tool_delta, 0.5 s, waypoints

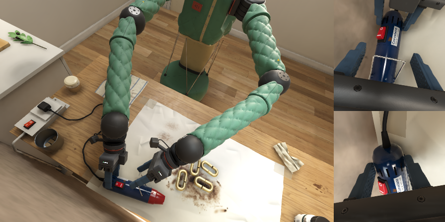R -119 629 80, -5 74 -67, 20 67 72, 49. L -28 595 86, -76 56 -32, 20 68 71, 75. Camera 669, 11 85 51, 99 -12 0

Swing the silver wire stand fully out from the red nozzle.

R499501498500500500515 L499496458500500500513
